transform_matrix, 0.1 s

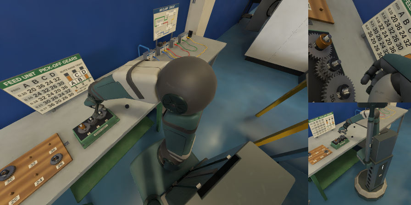R 468 223 964, 13 -15 -98, 73 68 -1, 23, tips 16 20 107, 17 73 108, 6 44 76. Base. Camera 4 133 1462, 53 -33 -78, -53 -85 0
matrix: -0.666 0.735 0.128 0.468 0.720 0.678 -0.147 0.223 -0.195 -0.006 -0.981 0.964; gripper: 0.023; thumb: 0.016 0.020 0.107; index: 0.017 0.073 0.108; middle: 0.006 0.044 0.076
base: 0.000 0.000 0.000

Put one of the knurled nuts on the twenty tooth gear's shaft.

matrix: -0.579 0.810 0.090 0.476 0.799 0.586 -0.136 0.190 -0.163 -0.007 -0.987 0.980; thumb: 0.017 0.020 0.107; middle: 0.007 0.043 0.075
